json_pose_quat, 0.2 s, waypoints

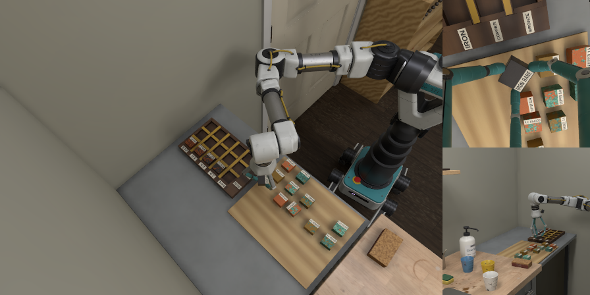R 578 -340 83, -9 -5 -100, -60 80 2, 40, tips 0 -24 198, 23 13 199, -24 13 199. Base. Camera 965 -90 1145, -33 -37 -87, -61 79 -11
{"arm": {"position": [0.578, -0.340, 0.083], "rotation": [0.049, 0.319, -0.946, 0.007], "gripper": 0.040, "thumb": [0.000, -0.024, 0.198], "index": [0.023, 0.013, 0.199], "middle": [-0.024, 0.013, 0.199]}, "base": [0.000, 0.000, 0.000]}

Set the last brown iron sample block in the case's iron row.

{"arm": {"position": [0.608, -0.415, 0.082], "rotation": [0.065, 0.520, -0.851, 0.003], "gripper": 0.025, "thumb": [0.000, -0.019, 0.197], "index": [0.010, 0.008, 0.195], "middle": [-0.010, 0.007, 0.195]}}
